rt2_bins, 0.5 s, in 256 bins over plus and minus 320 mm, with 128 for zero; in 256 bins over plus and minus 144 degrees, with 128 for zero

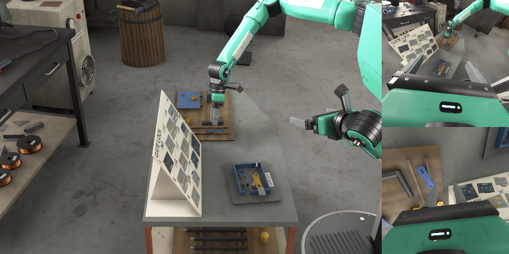R 653 -280 93, 16 30 -94, 4 95 31, 40. L 497 284 449, 25 -89 -37, -97 -26 -4, 110. Base. Camera 996 1310 1152, -13 -82 -56, -99 16 -1

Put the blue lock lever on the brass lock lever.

0 133 113 114 128 131 136 162 128 128 128 128 128 128 0 128 128 128
